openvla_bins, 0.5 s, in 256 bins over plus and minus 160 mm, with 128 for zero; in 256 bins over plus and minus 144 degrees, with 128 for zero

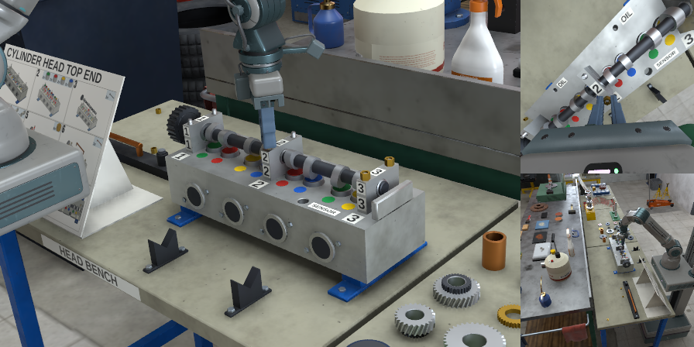R 13 -58 1341, 9 90 43, 14 42 -90, 12. Base. Camera 712, -9 -90 -43

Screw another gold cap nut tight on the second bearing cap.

128 128 128 128 129 129 54 128 128 128
